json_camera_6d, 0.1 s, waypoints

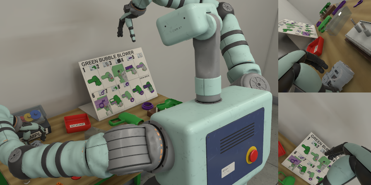R -50 -222 1044, -2 90 43, -59 -35 72, 81, tips 13 -10 103, 18 89 104, 3 90 105. L -410 199 1046, 5 86 51, -64 42 -64, 44, tips 13 -11 105, 18 -68 106, 4 -68 105. Base. Camera 674, 2 -90 -43
{"right": {"position": [-0.050, -0.222, 1.044], "rotation": [-0.806, 0.238, -0.542, -0.592, -0.355, 0.724], "gripper": 0.081, "thumb": [0.013, -0.010, 0.103], "index": [0.018, 0.089, 0.104], "middle": [0.003, 0.090, 0.105]}, "left": {"position": [-0.410, 0.199, 1.046], "rotation": [0.766, 0.297, -0.570, -0.640, 0.424, -0.641], "gripper": 0.044, "thumb": [0.013, -0.011, 0.105], "index": [0.018, -0.068, 0.106], "middle": [0.004, -0.068, 0.105]}, "base": [0.000, 0.000, 0.000]}

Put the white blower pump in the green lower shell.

{"right": {"position": [-0.050, -0.222, 1.044], "rotation": [-0.806, 0.238, -0.542, -0.592, -0.353, 0.725], "gripper": 0.081, "thumb": [0.013, -0.010, 0.103], "index": [0.018, 0.089, 0.104], "middle": [0.003, 0.090, 0.105]}, "left": {"position": [-0.410, 0.204, 1.049], "rotation": [0.766, 0.297, -0.570, -0.641, 0.423, -0.640], "gripper": 0.044, "thumb": [0.013, -0.011, 0.105], "index": [0.018, -0.068, 0.106], "middle": [0.004, -0.068, 0.105]}, "base": [0.000, 0.001, 0.000]}
